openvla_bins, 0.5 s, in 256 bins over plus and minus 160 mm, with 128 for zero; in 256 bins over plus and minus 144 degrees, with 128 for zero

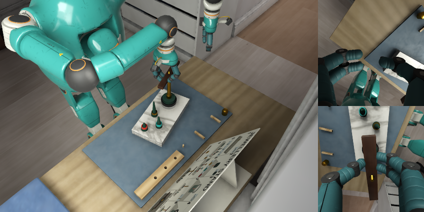R 24 -107 1063, 1 60 80, -89 -36 28, 16, tips 0 -17 145, 12 16 146, -12 16 146. L 204 -254 1183, 3 64 77, -5 77 -64, 26, tips 0 22 129, 12 -21 130, -12 -21 131. Base. Camera 980, -2 -63 -77

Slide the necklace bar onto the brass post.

128 129 129 128 128 128 3 128 127 129 128 128 128 128 128 128 128 128 128 128 128 128 51 128 128 128 128 128 128 128 128 128 128 128 128
